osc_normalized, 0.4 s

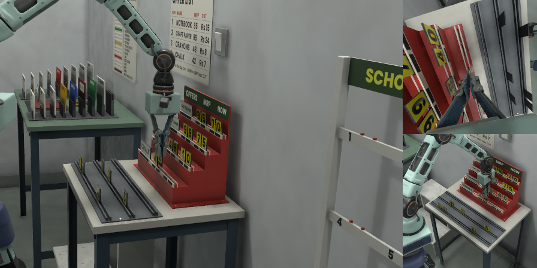R 547 113 112, 0 -1 -100, -96 -29 1, 3. Base. Camera 509 -1495 572, 10 97 -24, 99 -9 5

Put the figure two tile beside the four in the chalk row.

[0.000, 0.000, -0.055, -0.014, -0.005, 0.001, 1.00, 0.000, 0.000, 0.000]
